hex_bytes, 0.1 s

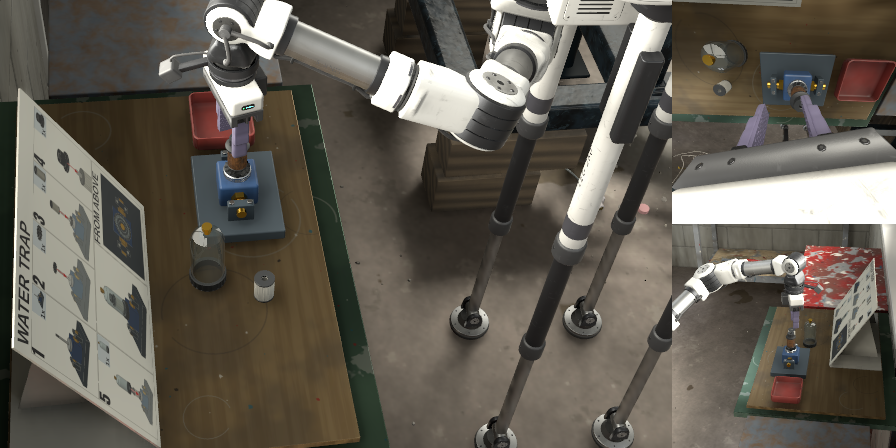R -64 1149 1131, -1 100 0, -41 0 91, 46. Base. Camera 1338, 6 76 65, 100 -7 0

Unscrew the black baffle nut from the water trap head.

7D484E8687F88048EF944800800800
